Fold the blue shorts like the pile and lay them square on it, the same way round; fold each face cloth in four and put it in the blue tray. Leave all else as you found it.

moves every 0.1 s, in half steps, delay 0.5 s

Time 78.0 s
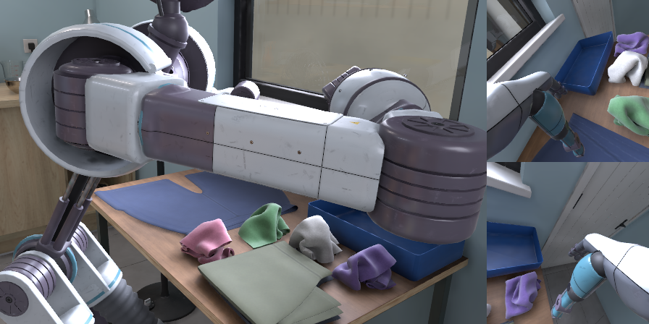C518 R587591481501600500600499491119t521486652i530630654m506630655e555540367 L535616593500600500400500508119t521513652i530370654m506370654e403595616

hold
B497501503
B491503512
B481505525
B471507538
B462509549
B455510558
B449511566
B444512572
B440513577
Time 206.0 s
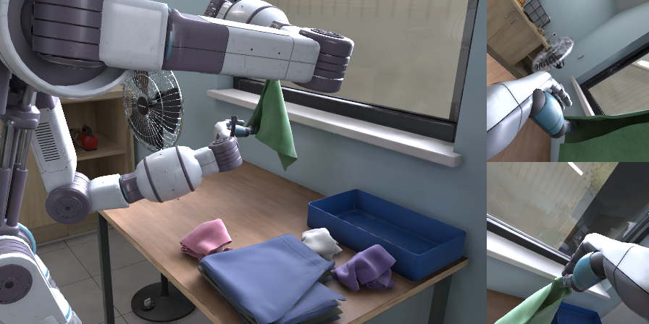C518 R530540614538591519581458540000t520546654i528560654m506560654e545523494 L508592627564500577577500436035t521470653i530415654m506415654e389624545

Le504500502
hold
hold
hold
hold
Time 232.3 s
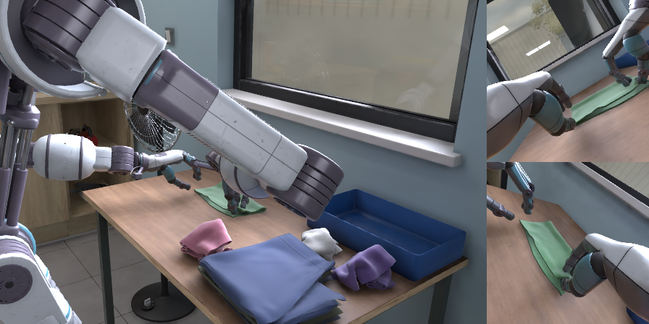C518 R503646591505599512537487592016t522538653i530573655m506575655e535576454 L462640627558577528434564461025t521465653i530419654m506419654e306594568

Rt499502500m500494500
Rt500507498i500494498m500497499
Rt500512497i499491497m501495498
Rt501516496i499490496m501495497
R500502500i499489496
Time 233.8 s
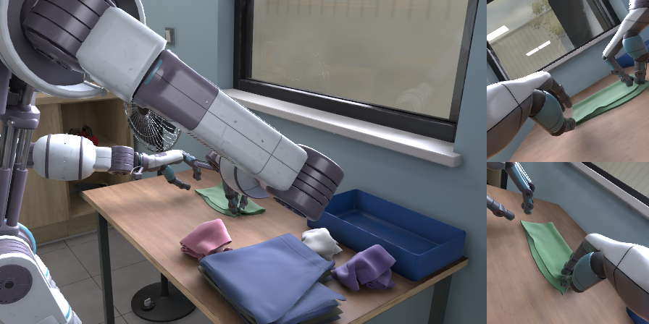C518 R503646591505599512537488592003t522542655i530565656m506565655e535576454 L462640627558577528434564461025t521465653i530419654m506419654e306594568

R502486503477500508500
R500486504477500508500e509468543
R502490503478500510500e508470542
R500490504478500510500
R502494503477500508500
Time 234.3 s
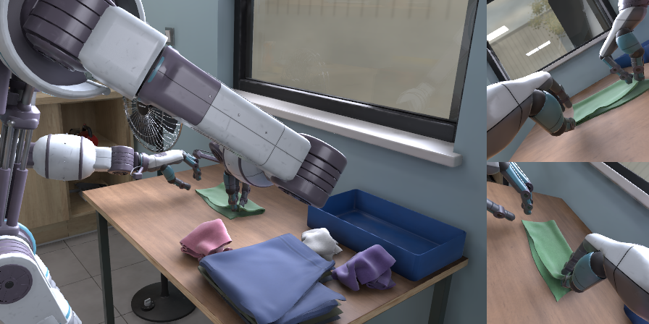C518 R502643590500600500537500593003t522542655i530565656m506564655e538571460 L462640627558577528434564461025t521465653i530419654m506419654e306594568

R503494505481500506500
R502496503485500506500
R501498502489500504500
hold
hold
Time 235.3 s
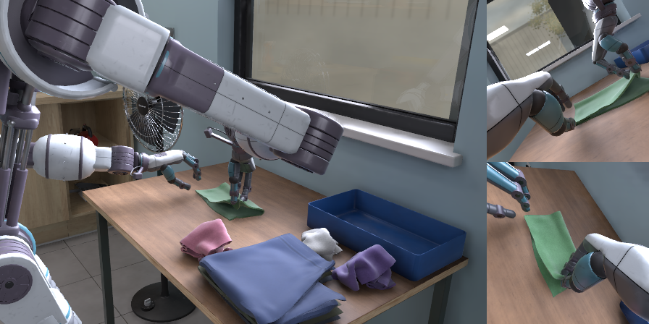C518 R502639591487594468535534587003t522541655i530564655m506564655e539561477 L462640627558577528434564461025t521465653i530419654m506419654e306594568

R497504490500498500500
R497506490
R495508491501496502500
R496508493
R498508497498498501500
R498510501
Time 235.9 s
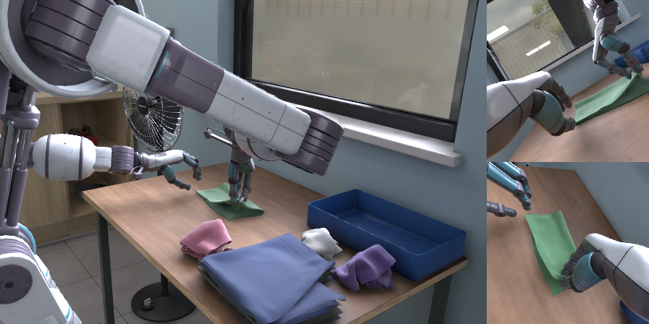C518 R502639589488594468535534587003t522541655i530564655m506564655e539562476 L462640627558577528434564461025t521465653i530419654m506419654e306594568

R500510504
R501512506
R502510508
R501510506
R502508503505498497500
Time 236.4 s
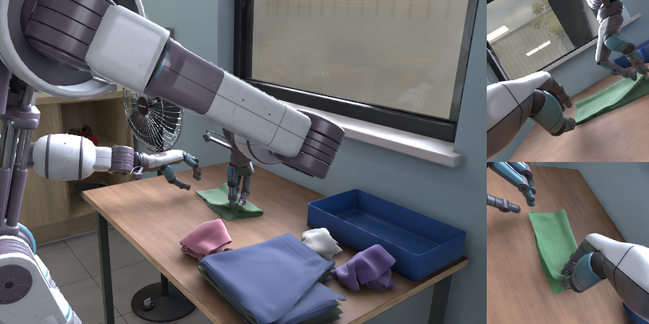C518 R501641588488594468533535588003t522541655i530564655m506564655e539562474 L462640627558577528434564461025t521465653i530419654m506419654e306594568

R501508502511498496500
R499504498516498496500
R498502497518498495500e507506468
R499500494521498493500
R499500494521498493500
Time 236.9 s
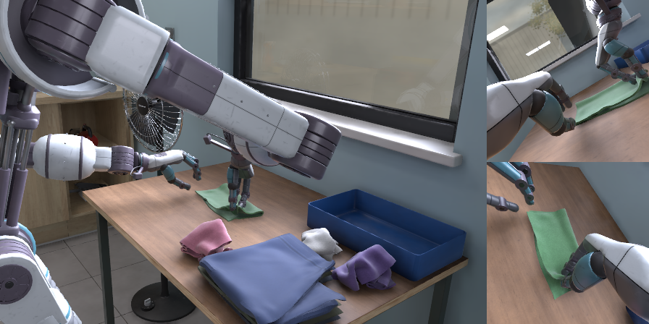C518 R502644590488594468533535588003t522541655i530564655m506564655e538564476 L462640627558577528434564461025t521465653i530419654m506419654e306594568

R497500495519498494500
R499502494518498495500
R498502492515498494500
R499500494511498496500
R498500497508500498500
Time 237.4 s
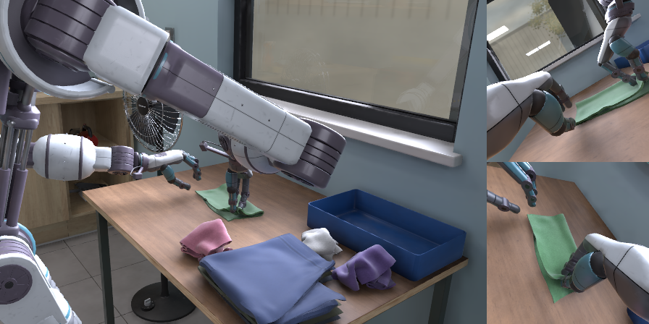C518 R502645589494598483532519593002t522541655i530564655m506564655e539566469 L462640627558577528434564461025t521465653i530419654m506419654e306594568

hold
hold
hold
R500502500
hold
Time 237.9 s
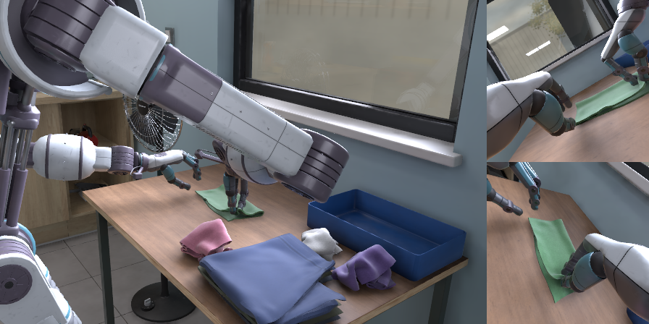C518 R501645589498600496531505595002t522542655i530564655m506564655e539569461 L462640627558577528434564461025t521465653i530419654m506419654e306594568

R499504498
hold
R500504500
R500504500
hold
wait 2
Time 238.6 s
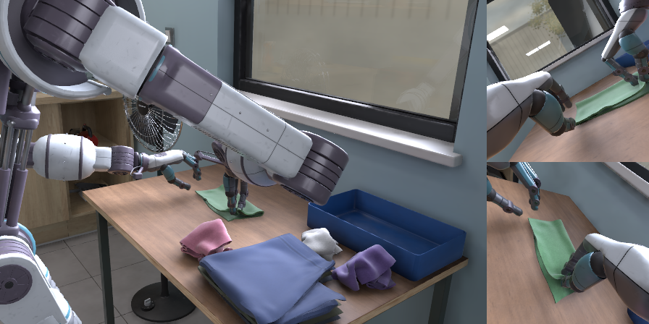C518 R501645588499600497532504595002t522542655i530564655m506564655e538570460 L462640627558577528434564461025t521465653i530419654m506419654e306594568

Ri499490496
Rt500508497i499498499m500503499
Rt500497498i500511500m500513500
Rt500490499i500518500m500514500
Rt500489499i500519499m500515500
Rt500492500i500515499m500514500
Rt500497500i500510499m500512500
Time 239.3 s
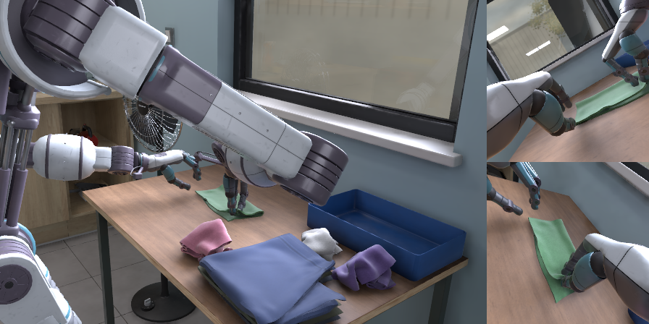C518 R501646588499600497532504595002t522542655i530565656m506564655e538570460 L462640627558577528434564461025t521465653i530419654m506419654e306594568

Ri500507499m500508500
hold
Ri500501500m500501501
R500502500i500499501m500500501
Ri500498501m500499501
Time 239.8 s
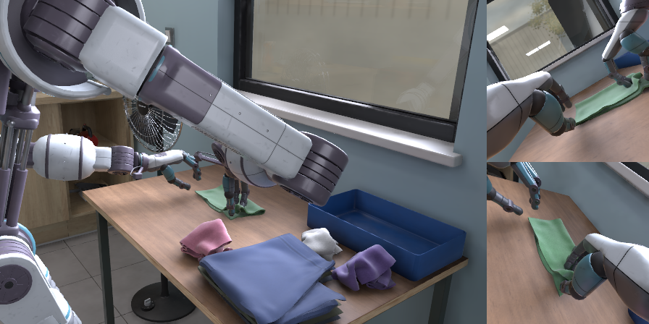C518 R501646588499600497532504595033t521532653i530586654m506585654e538570459 L462640627558577528434564461025t521465653i530419654m506419654e306594568

R500504500i500497501m500498501
Ri500496500m500497500
R500502500i500496500m500497500
Ri500497500m500497500
Ri500498500
R500504500i500498500
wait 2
R500500500500500500500m500499500
Rt500503500i500496500m500496500
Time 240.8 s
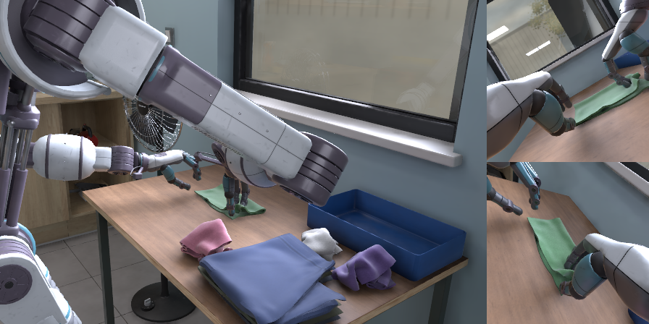C518 R501646589499600497532503595033t521531653i530584654m506585655e538571459 L462640627558577528434564461025t521465653i530419654m506419654e306594568

R499498498t500501500i500499500m500499500
R499496498502498499500t500505499i500497499m500499499
R498492501505498497500t500502500i500498500m500498500
R501490502506500499500t500501500i500499500m500499500
R502490503506500499500t500503500i500498500m500499500
R505490504506500499500t500501500i500500501m500499500
R506494506t500502500i500499500
R508498507502500499500t500499500i500501500
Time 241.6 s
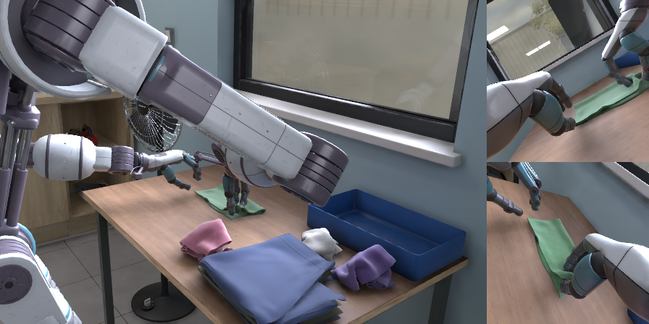C518 R501645589500600498531502595027t522534653i530581654m506582654e538571459 L462640627558577528434564461025t521465653i530419654m506419654e306594568

R509500508
R511500507
R511498507
R508500507
R508500507
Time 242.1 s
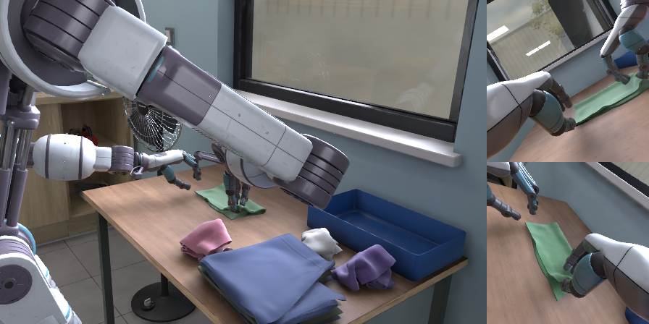C518 R502643590501600503531497595023t522537653i530579655m506580654e538571457 L462640627558577528434564461025t521465653i530419654m506419654e306594568

R510500506
R510502506
R507506505
R505510504
R501512502
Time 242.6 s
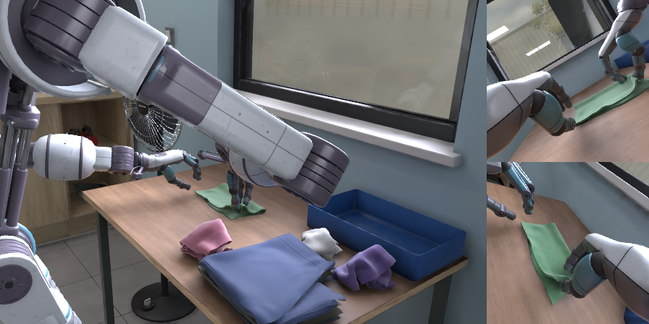C518 R505643592501600503531497595024t522535653i530580655m506580654e539570458 L462640627558577528434564461025t521465653i530419654m506419654e306594568

R500512500
R499510498t500499500e501498502
R500506500t500503500i500498500
R500504500t500506499i500496499m500498500
Ri500496499
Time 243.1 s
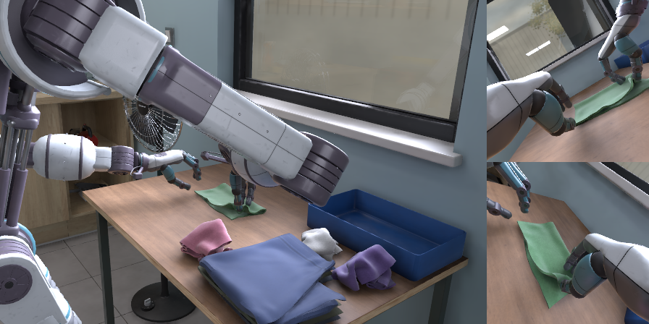C518 R507644593501600503531497595024t522535653i530580655m506580654e538570459 L462640627558577528434564461025t521465653i530419654m506419654e306594568

hold
Rt500500501i500499500
Rt500499500
Rt500498500i500501500
hold
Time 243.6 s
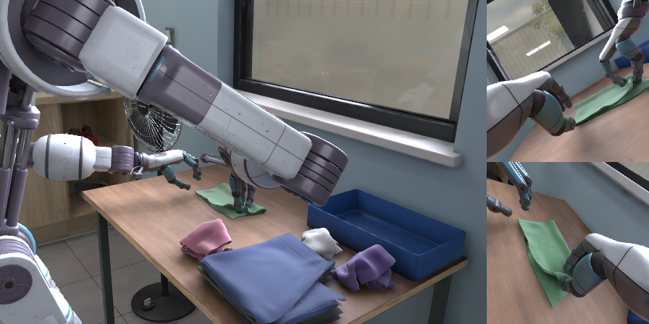C518 R507646593501600503531497595019t522539652i530578654m506579654e538571459 L462640627558577528434564461025t521465653i530419654m506419654e306594568

R500504500
Rt500499501i500500501
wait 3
Rm500499500
hold
hold
Rt500498500i500501500m500501500
R500504496t500492501i500508501m500507501
R499504494t500483501i500517501m500516501
R499504494t500481500i500519500m500519500
R499504494t500482500i500516499m500516500
R499502494t500488499i500511499m500511500
R499502494t500492499i500508499m500507500
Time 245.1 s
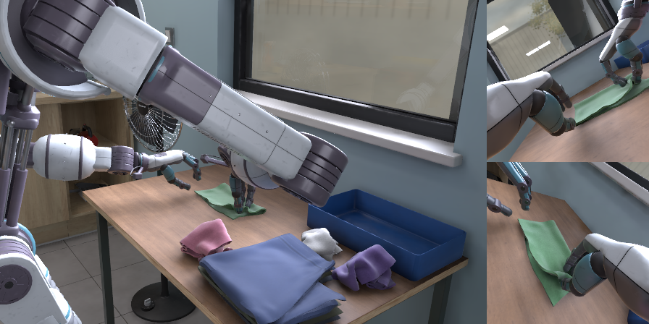C518 R507646593501600503531497595018t522539653i530577655m506578654e538571459 L462640627558577528434564461025t521465653i530419654m506419654e306594568

R497502495
R497502495i500502500
R497502495t500504501i500500501
R499502494t500509500i500495500m500498500
R499502494t501513500i500492500m500496500
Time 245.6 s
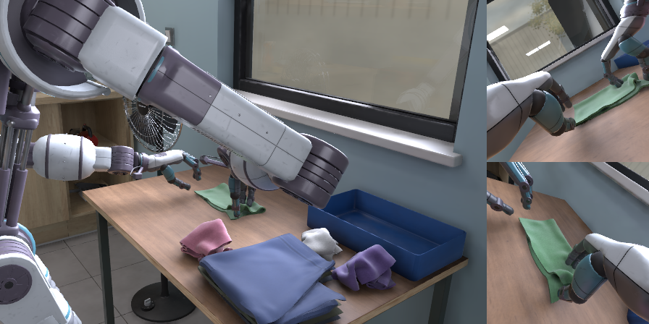C518 R506646591501600503531497595061t521517653i530599654m506598654e538571458 L462640627558577528434564461025t521465653i530419654m506419654e306594568

R499504494m500496500
R499504494t500507500i500495500m500496500
R499502494t500502500m500497500
Rm500497500
Rt499499500
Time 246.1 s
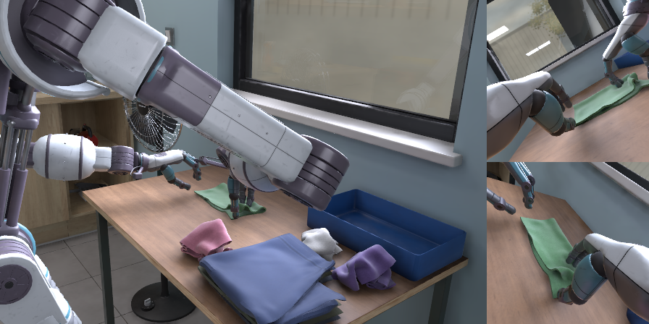C518 R506647590501600503531497595064t521518653i530601654m506602654e538571456 L462640627558577528434564461025t521465653i530419654m506419654e306594568

R500504500t499498500
hold
Rt500498500
Ri500500501
R500496500
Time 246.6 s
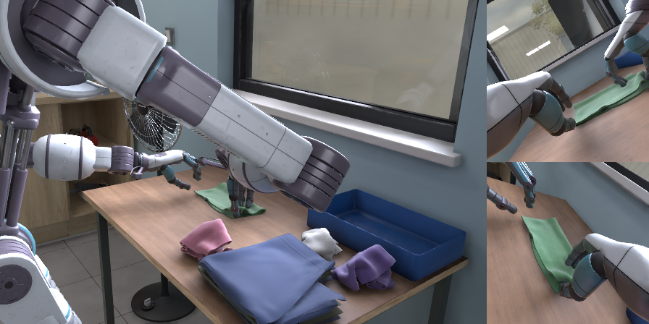C518 R505647589501600503531497595048t522527653i530595654m506597654e538572455 L462640627558577528434564461025t521465653i530419654m506419654e306594568

R500488500500496500500t500497500i500501500
R501480502500492500500t500495501i500502500m500500501
R499470503500486500500t500494501
R495470507498480501500
R494478513498474501500
R491488521498468501500
R491492528498466501500e518454536
R488492532499466503500e516452544
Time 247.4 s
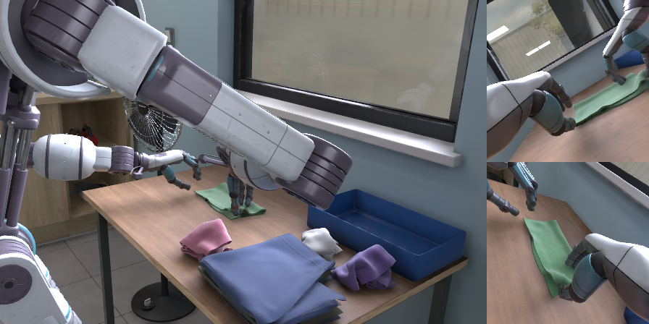C518 R505644589501600503527496596054t521522653i530596655m506596655e539570455 L462640627558577528434564461025t521465653i530419654m506419654e306594568

R486492536499466503500e512454549
R486496536498466501500e507458553
R485496538498466501500e503458558
R485500538499466503500e499460558
R484504537501466502500e496468558
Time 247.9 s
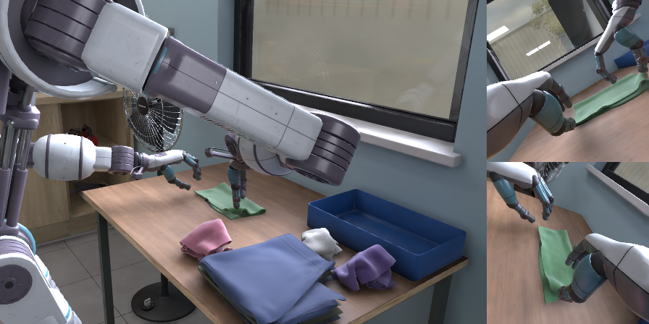C518 R503639594501600502501498600057t521519654i530596655m506596655e544561460 L462640627558577528434564461025t521465653i530419654m506419654e306594568

R484512532501468502500e490482552
R484524528500472500500
R487526526500476500500
R489526520500480500500
R494518513500486500500
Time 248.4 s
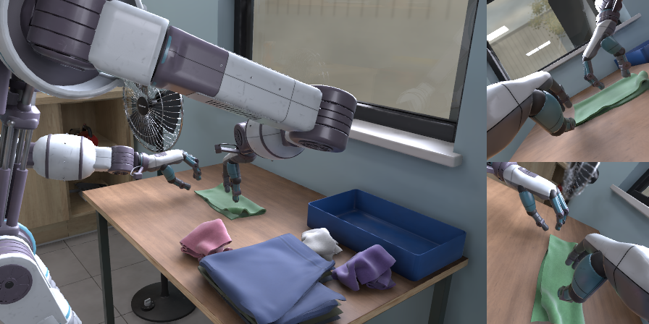C518 R499638603500600501470499595057t521519654i530596655m506596655e545550475 L462640627558577528434564461025t521465653i530419654m506419654e306594568

R497508506
hold
hold
hold
R500504500
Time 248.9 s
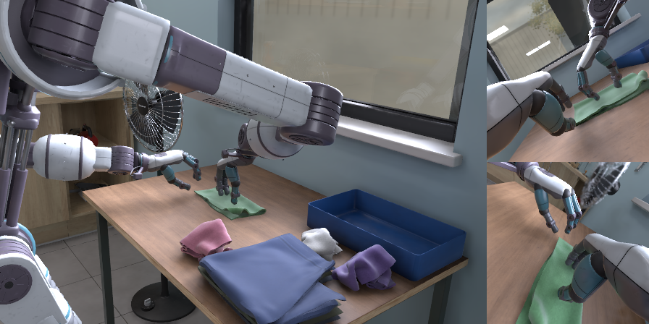C518 R495644610499600501449499586057t521519654i530596655m506596655e541550486 L462640627558577528434564461025t521465653i530419654m506419654e306594568

R500506500
R500506500
R500506500
R500508500
hold
hold
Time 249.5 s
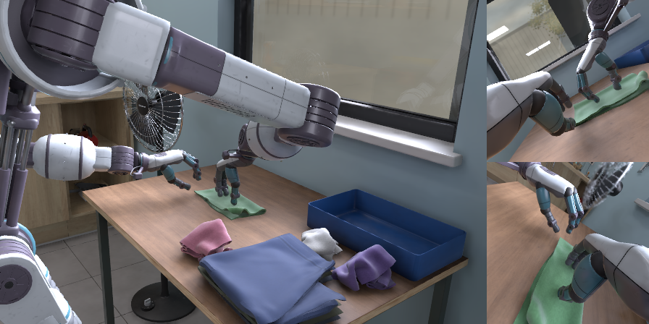C518 R495645610499600501448499585057t521519654i530596655m506596655e540551487 L462640627558577528434564461025t521465653i530419654m506419654e306594568

R500506500
Rm500501499
Rt500501499
Ri501501500
hold
Ri501501499m499501501
hold
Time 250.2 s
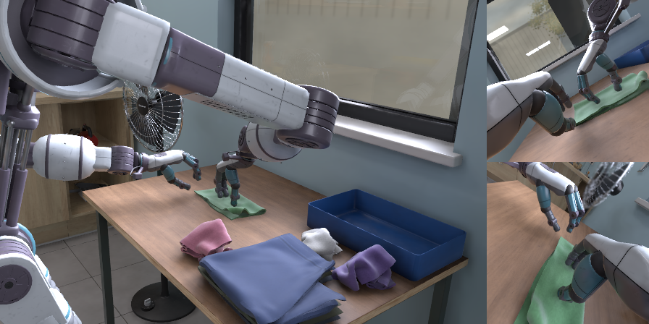C518 R495646610499600501448499585057t521519653i529596655m506597654e540552487 L462640627558577528434564461025t521465653i530419654m506419654e306594568

hold
Rt500503501i500498501m500498501
R500506500t500505501i499496501m500495501
Rm500495500
Rt500505500i500495500m500494500
Rt500505500i500494500m500494500
Ri500494500m500494500
Rt500505500i500494500m500494500
Rt500506500i500494500m500494500
R499504498t500506500i500494500m500494500
